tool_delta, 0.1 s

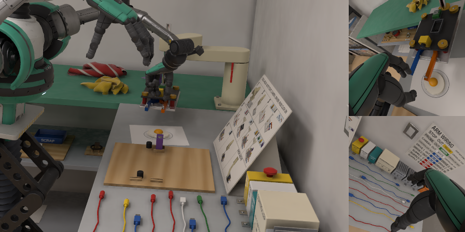R -94 257 1175, 0 100 0, 100 0 -7, 96, tips 15 -12 123, 21 106 124, 4 106 125, -13 107 122, -28 104 102. L -6 553 1941, 0 100 2, 67 1 -74, 37, tips 15 -21 124, 24 -73 125, 7 -73 125, -10 -40 66, -21 -39 60. Base. Camera 713, 2 31 95, 100 -8 0

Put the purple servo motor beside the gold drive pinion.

R500500500t500500500i500500500m500500500r500500500l500500500 L483521508499500482499t500500500i500500500m499501500r500500500l500500500 B500500500
